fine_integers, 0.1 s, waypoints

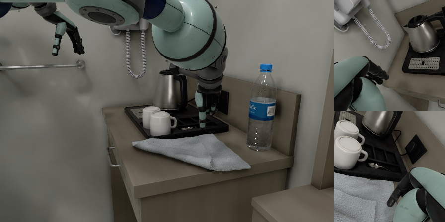R 480 -574 905, -1 1 -100, 97 23 -1, 18, tips 15 23 124, 15 70 125, 6 43 74, -10 40 66. L 482 -83 1092, 0 0 -100, -100 0 0, 96, tips 15 12 123, 21 -106 124, 4 -106 125, -13 -107 122. Camera -191 -787 1135, 86 42 -27, 44 -90 0
48026,-57408,90515,-19403,-24539,17,1843,1470,2305,12433,1509,6978,12512,623,4319,7385,-996,3991,6638,48239,-8341,109221,-22221,22188,-11,9600,1502,1196,12309,2112,-10564,12425,397,-10617,12530,-1256,-10691,12154

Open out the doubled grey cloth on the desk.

48624,-56864,89244,-19549,-24488,45,1879,1469,2276,12371,1458,7044,12506,609,4340,7356,-994,3991,6648,48245,-8395,109229,-22219,22188,-12,9600,1502,1196,12309,2112,-10564,12425,397,-10617,12531,-1256,-10691,12154
